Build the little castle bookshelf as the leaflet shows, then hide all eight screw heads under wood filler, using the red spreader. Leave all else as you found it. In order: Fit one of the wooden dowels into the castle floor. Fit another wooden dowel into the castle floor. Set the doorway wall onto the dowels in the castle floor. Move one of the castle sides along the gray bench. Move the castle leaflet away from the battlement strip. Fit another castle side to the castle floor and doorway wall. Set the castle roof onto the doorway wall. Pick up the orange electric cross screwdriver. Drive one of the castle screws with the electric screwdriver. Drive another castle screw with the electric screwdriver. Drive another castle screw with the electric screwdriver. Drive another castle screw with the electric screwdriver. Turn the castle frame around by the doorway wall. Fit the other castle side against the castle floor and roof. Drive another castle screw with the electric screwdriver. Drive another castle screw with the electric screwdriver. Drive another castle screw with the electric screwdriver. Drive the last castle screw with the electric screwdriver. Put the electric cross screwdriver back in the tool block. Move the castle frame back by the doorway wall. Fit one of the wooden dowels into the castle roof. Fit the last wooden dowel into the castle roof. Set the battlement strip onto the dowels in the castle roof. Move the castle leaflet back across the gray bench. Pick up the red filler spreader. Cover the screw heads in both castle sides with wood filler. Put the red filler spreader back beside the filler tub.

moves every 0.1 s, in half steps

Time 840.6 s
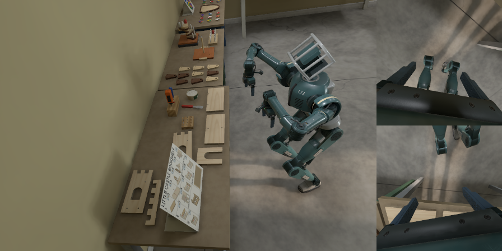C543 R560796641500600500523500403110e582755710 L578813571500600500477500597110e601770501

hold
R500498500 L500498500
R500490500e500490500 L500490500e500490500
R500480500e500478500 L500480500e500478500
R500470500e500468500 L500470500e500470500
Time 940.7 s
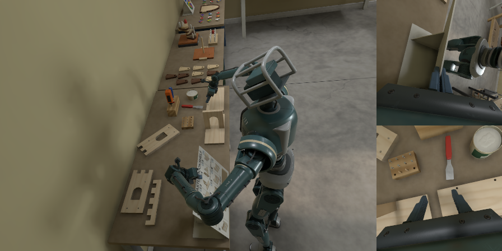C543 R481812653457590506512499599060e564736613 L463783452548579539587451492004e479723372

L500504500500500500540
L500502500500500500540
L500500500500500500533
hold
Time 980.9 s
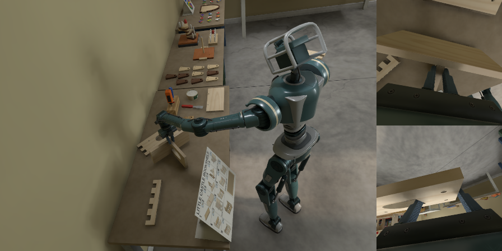C543 R648776724545570555422500563085e654767631 L416804540505600492580500560018e473736501

L500512500482500489500
L500512500486500492500
L502514500e534522604
L502510498496500499500e530514570
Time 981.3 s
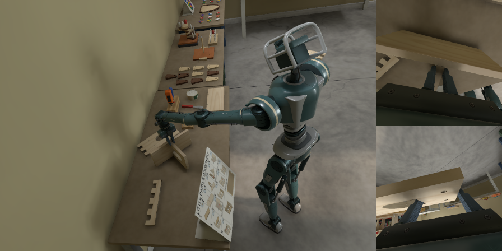C543 R648776724545570555422500563085e654766631 L416807540511598483580501559018e478740521

L509510494e501510506
L501504494498498500532e489498469
L500500498502498500500e492494479
Le498498490
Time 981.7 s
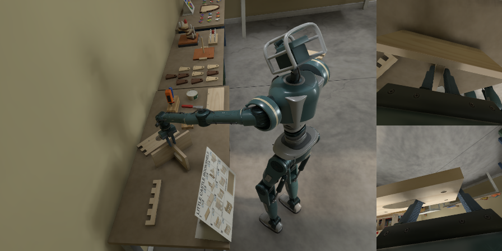C543 R648776724545570556422500563085e654767631 L417809540512598482580501560027e478740521

Le501502496
Le502498502
hold
hold
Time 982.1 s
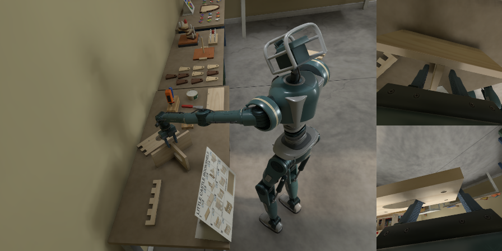C543 R648776724545570556422500563085e654767631 L417809540512598482580501560050e478740521

hold
hold
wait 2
R502496500 L498490500
L496476501
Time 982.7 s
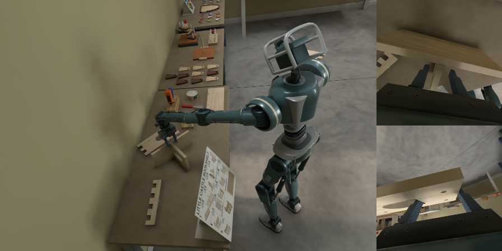C543 R648776724545570555422500563085e654767631 L417808540513598482580501560050e478740521

L496452501
L500432500
L500422500502502502500
L501422504507502503500
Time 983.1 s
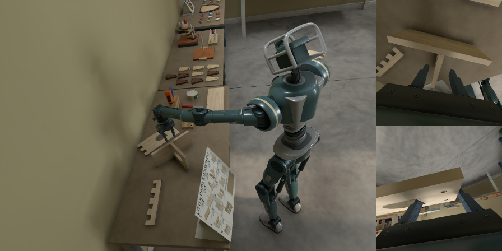C543 R648776724545570556422500563085e654767632 L417793541512598483581501559050e474731513

L502434510513504506500
L501444518520506511500
L502454524525510514500e496466428
L504458526529510515500
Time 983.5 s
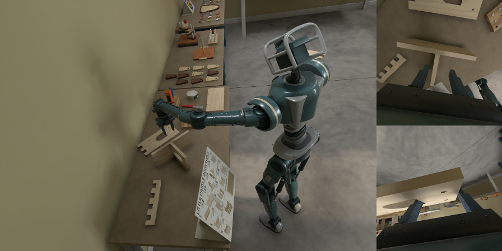C543 R648776724545570556422500563085e654767632 L417782545502600498584499555050e472723499

L505460528531510517500
L505460528531510517500
L505458530531512517500
L505460530531512517500
